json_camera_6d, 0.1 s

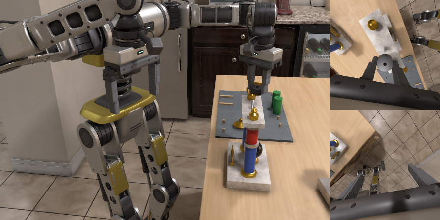R -64 -26 741, 3 90 44, -65 35 -68, 110. L 271 -67 1004, 4 90 44, -64 -32 70, 37. Camera 668, -3 -90 -44
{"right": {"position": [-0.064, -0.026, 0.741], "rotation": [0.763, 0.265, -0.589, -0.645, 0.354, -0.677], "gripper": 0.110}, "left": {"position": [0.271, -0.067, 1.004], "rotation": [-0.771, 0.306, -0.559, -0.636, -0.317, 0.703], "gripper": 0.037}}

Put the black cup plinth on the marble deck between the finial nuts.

{"right": {"position": [-0.064, -0.026, 0.741], "rotation": [0.763, 0.265, -0.589, -0.645, 0.354, -0.677], "gripper": 0.110}, "left": {"position": [0.264, -0.061, 0.997], "rotation": [-0.770, 0.299, -0.563, -0.637, -0.324, 0.699], "gripper": 0.027}}
